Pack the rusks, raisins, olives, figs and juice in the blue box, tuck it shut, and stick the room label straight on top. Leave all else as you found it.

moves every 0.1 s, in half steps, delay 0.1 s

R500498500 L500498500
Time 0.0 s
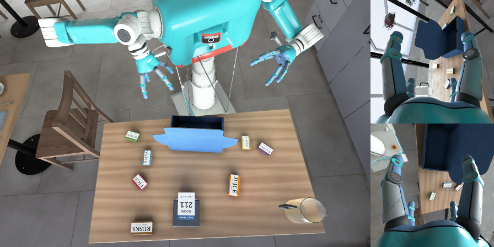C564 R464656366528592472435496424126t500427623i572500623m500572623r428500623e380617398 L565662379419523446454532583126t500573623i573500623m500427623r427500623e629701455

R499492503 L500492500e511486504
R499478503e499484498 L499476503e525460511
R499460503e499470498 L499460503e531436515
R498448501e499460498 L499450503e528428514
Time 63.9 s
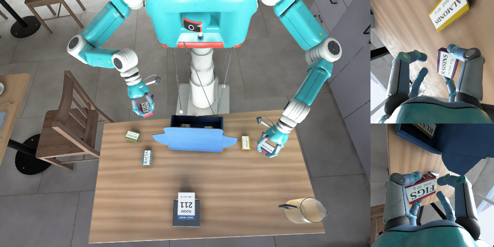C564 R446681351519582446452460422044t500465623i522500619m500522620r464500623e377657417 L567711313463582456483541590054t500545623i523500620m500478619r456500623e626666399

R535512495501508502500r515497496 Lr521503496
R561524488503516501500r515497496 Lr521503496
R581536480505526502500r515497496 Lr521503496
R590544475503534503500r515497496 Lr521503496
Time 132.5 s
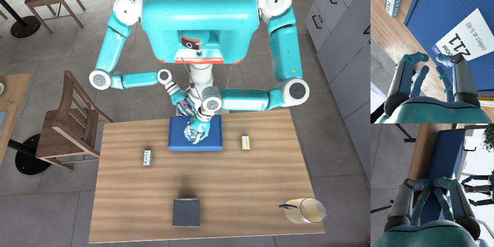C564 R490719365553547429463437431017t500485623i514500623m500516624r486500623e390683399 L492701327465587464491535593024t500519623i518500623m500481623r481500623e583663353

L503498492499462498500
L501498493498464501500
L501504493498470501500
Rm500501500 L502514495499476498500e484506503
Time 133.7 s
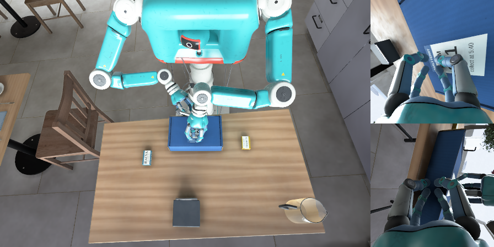C564 R490719365553547429464437431017t500485623i514500623m500515623r485500623e390683399 L493706331482586453455536582020t500515621i518500623m500481623r484500622e576670356

L503502551r496500502e498508505
L503502551t500507503
L500498550
L499492547
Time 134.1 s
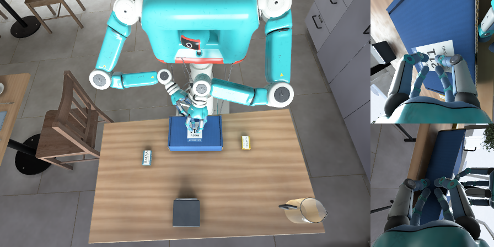C564 R490719364553547429464437431016t500485623i514500623m500515623r485500623e390683399 L494706342482586453455536582022t500517623i518500623m500481623r482500623e575673358

L495480524t500506502
L486464489t500503501r501500500
L483464451t500498499r501500499
L486482419t500496498e496468480
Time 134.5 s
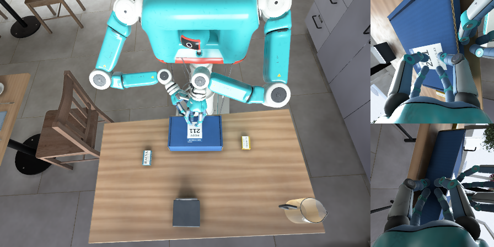C564 R490719365553547429464437431016t500485623i514500623m500515623r485500623e390683399 L493702346482587453456535582028t500523625i518500623m500481623r480500624e572673358

L490496413e501470482
L492502423
L494510446
L495522469
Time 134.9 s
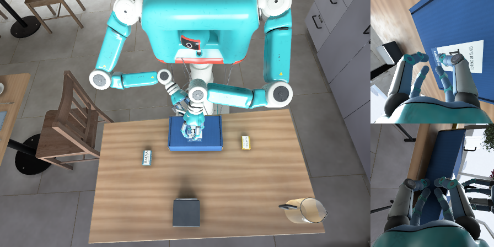C564 R490719364553547429464437431016t500485623i514500623m500515623r485500623e390683399 L490701329482587453456535582024t500519623i518500623m500481623r481500623e571667354

L499526492
L501522513
L502512530
L502506545t500501501
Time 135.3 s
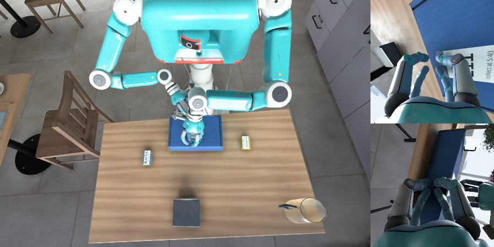C564 R490719364553547429464437431016t500485623i514500623m500515623r485500623e390683399 L489706325482587453456535582023t500518622i518500623m500481623r481500623e571669355

L503504551r499500501
L504502553t500504502e501512506
L502502554r497500502e499510507
L501502552t500505503e497512508
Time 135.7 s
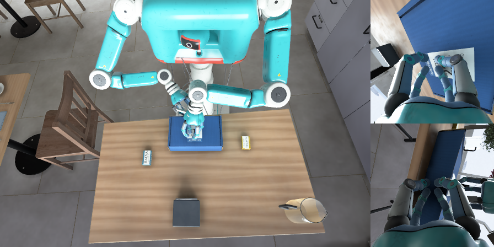C564 R490719365553547430464437431016t500485623i514500623m500515623r485500623e390683399 L490706335482586453456535582021t500516622i518500623m500481623r483500622e572671357

L504502553t500506503
L504502553
L502488545t500507502r497500501
L500464530r497500501
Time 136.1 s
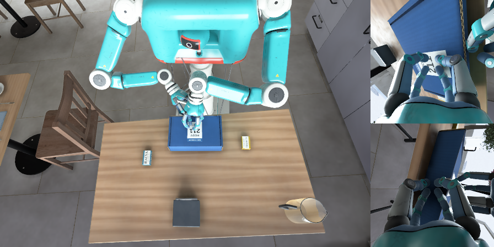C564 R490719364553547430464437431016t500485623i514500623m500515623r485500623e390683399 L490706345482586453456535582021t500516623i518500623m500481623r482500623e571674359

L500448515t500502500r499500500
L500446509t500498499r501500500e487470482
L500458504t500497499e491468480
L501478502t500497499r501500499e495482489
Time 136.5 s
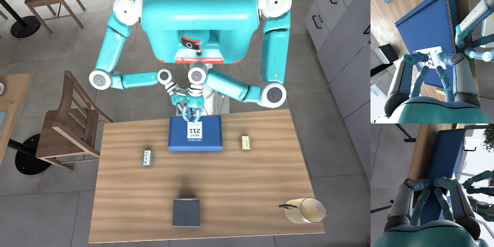C564 R490719364553547429464437431016t500485623i514500623m500515623r485500623e390683399 L490698350482587453456535582027t500522624i518500623m500481623r480500624e568671357

hold
hold
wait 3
R501496502
R500496504
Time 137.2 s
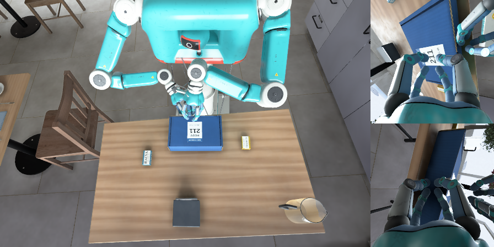C564 R490719364553547429464437431016t500485623i514500623m500515623r485500623e389683399 L491695350482587453456535582024t500519623i518500623m500481623r481500623e568669356

hold
hold
hold
R481488506501498502500 L523486492498502501500e528474485
R461476511503496503500t500496500i505500500m500504500r495500500 L549476483496504502500e558460479
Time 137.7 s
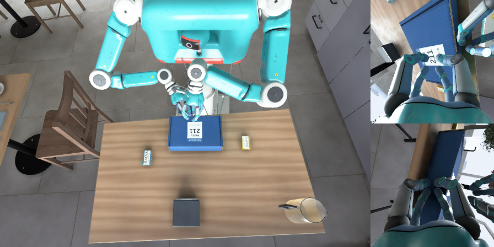C564 R490718365553547429464437431016t500485623i514500623m500515623r485500623e389683399 L491695350482587453456535583024t500519623i518500623m500481623r481500623e568669356

R450460505507492506500t500487500i513500500m500513500r487500500 L570468475496504502500e579466487
R448454497508490508500t500486500i514500500m500514500r486500500 L576466475496504502500t500504500i505500501m500495500r495500501e586476497
R463464495505494507500 L557474481t500513500i513500501m500487500r487500501
R481480496503496503500t500496500 L529488491498502501500t500517500i517500500m500483500r483500500
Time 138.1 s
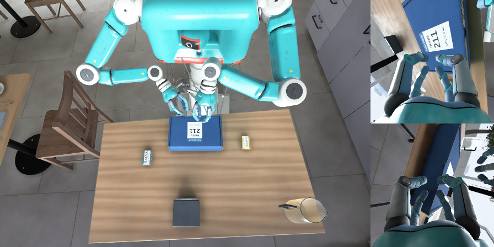C564 R480711366555552434470439427036t500475623i524500623m500524623r476500623e379670398 L504689345479585451458537583025t500520623i519500623m500481623r480500623e583662352

R489486496503498501500 L513494499
R490488498501498502500 L513494499
R490488498502498504500 L514494498500502500500i504500500
R490488498 L514494496
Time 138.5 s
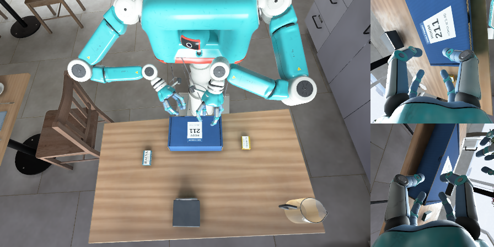C564 R476708365555554437472440425045t500471623i529500623m500529623r471500623e376665397 L509688343479584451458537583057t500536623i535500623m500465623r465500623e589661353

R492488497503498501500 L514494496
R491490495 L513494499498500501500
R489490496501498502500 L513494499
R490488498502498504500 L513494499
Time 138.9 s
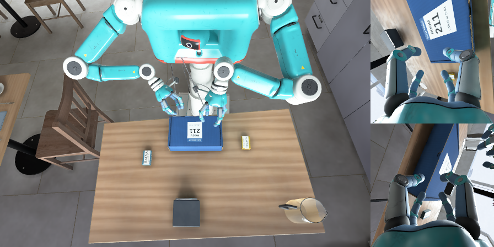C564 R474706364555556438474441424045t500471623i529500623m500529623r471500623e374660397 L512687342478584451459538583059t500536623i537500623m500464623r464500623e593660354

R500488500503496501500e505454463 L512494497500502500500
R509490505504494498500e530416419 L514496496
R501490502e549384399 L516496497498502501500
R475486489502500504500t500496500i504500500m500504500r496500500e549368419 L521494497
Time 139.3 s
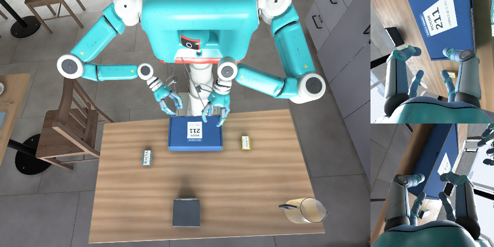C564 R474705364557557441477442422045t500471623i529500623m500529623r471500623e376650388 L514686341477584451460538583059t500536623i537500623m500464623r464500623e596659354

R448474466503498507500t500493500i508500500m500508500r493500500e500378485 L548486490496504502500
R433462449506494508500i507500500m500507500r493500500e453402547 L578482483495506502500
R429460444507494506500t500496500e445420568 L589482483495506502500
R432460440505494507500e460428562 L582480483495506502500
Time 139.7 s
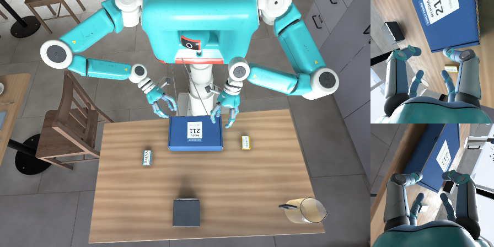C564 R464700357556561444481443420057t500465623i535500623m500535624r465500623e376625384 L525684338475582449461540583059t500536623i537500623m500464623r464500623e609656359

R435466441505494507500e477434547 L566486486496506502500
R439466446506494504500e488440538 L548490490496504502500
R450472457503494503500e497452523 L526492495
R465480472503496503500e501470513
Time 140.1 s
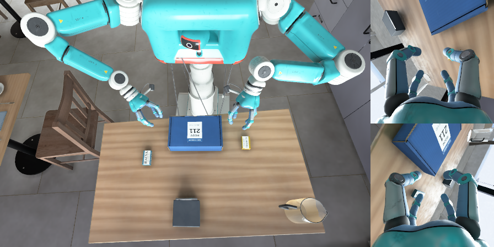C564 R450692345556565449486446417060t500463623i537500623m500537624r463500623e370610395 L539681335471580447464542583059t500536623i537500623m500464623r464500623e626649369

R482490484e503484503
L500498500
hold
hold
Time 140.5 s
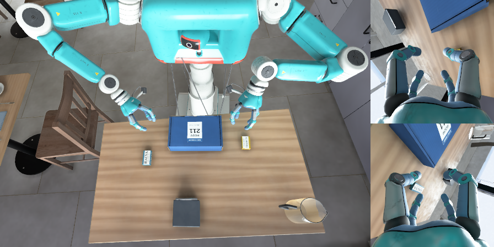C564 R445690340556567451489448416060t500463623i537500623m500537624r463500623e370605397 L540681335471580447464542583059t500536623i537500623m500464623r464500623e627649370

R501496502
hold
hold
hold
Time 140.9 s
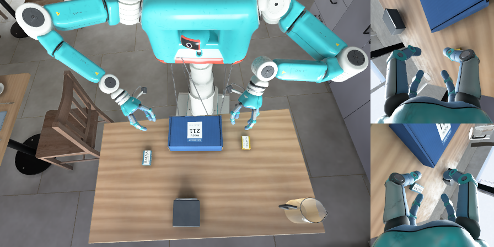C564 R445690341556567451489447416060t500463623i537500623m500537624r463500623e370605397 L540681334471580447464543583059t500536623i537500623m500464623r464500623e627649370

hold
hold
hold
hold
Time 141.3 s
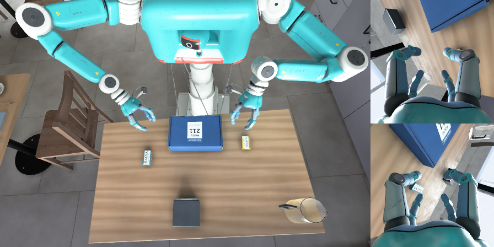C564 R445690341556567451489447416060t500463623i537500623m500537624r463500623e370605397 L540681335471580447464543583059t500536623i537500623m500464623r464500623e627649370

done
